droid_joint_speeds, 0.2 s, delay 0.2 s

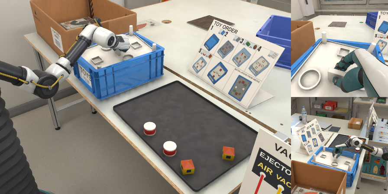R joints 40 6 78 20 -62 33, 698 -215 179, 34 55 -77, 91 -40 12, 9, tips 15 34 124, 24 58 126, 6 58 125, -10 43 56, -22 42 51. Torso joints 452. Base. Camera -231 -1023 746, 67 46 -58, 56 -83 -1

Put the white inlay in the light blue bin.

[0.05, -0.09, -0.25, -0.20, 0.04, -0.09, 1.00, 0.000, 0.000, 0.000, 0.000, 0.000, 0.000, 0.000, 0.000, 0.000, 0.000, 0.000, 0.000, 0.000, 0.000, 0.000, 0.000, 0.000, 0.000, 0.00]
